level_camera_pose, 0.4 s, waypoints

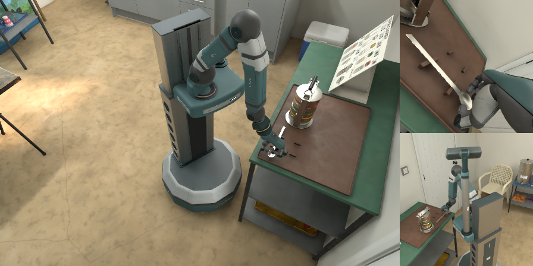R 285 1028 658, -8 99 -15, 88 0 -48, 20, tips 16 22 106, 17 70 107, 6 44 74. Base. Camera 1841, -3 79 61, 100 4 0
R571757415492599485588500452020t500500500i500500500m500500500 B500500500

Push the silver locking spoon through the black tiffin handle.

R571757415492599485588500452012t501505500i500493500
